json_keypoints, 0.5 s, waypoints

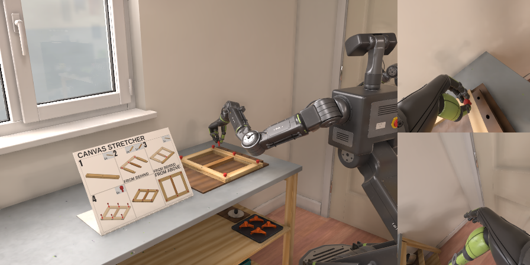R 420 -354 288, 35 71 -61, 80 -57 -21, 96, tips 15 -12 123, 21 106 124, 4 106 125, -13 107 122, -28 104 102. L 619 380 76, 0 0 -100, -96 -29 0, 8, tips 15 -34 124, 24 -58 125, 6 -57 125, -10 -40 59, -21 -40 53. Base. Camera -1043 1278 712, 86 -41 -30, -43 -90 -2
{"right": {"points": [378.1, -439.4, 361.2, 373.7, -321.1, 299.9, 466.1, -387.0, 275.9], "thumb": [14.9, -12.0, 123.1], "index": [21.1, 105.6, 124.2], "middle": [3.9, 106.3, 125.3], "ring": [-12.6, 106.7, 121.6], "little": [-28.2, 104.4, 102.2]}, "left": {"points": [619.7, 380.3, 195.7, 605.9, 376.3, 75.7, 632.8, 384.5, 75.7], "thumb": [15.4, -34.2, 124.3], "index": [23.8, -57.8, 125.3], "middle": [5.9, -56.9, 125.4], "ring": [-9.7, -39.8, 58.9], "little": [-21.2, -40.0, 53.5]}, "base": [0.0, 0.0, 0.000]}

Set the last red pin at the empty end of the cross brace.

{"right": {"points": [377.1, -438.1, 361.9, 372.8, -319.9, 300.5, 465.2, -385.8, 276.6]}, "left": {"points": [528.0, 486.8, 203.4, 518.0, 483.9, 83.5, 537.1, 489.8, 83.4], "thumb": [15.2, -46.2, 120.3], "index": [22.8, -50.8, 123.3], "middle": [5.7, -51.7, 123.0], "ring": [-9.7, -40.8, 56.7], "little": [-21.4, -41.8, 51.1]}, "base": [-0.1, -0.1, 0.000]}
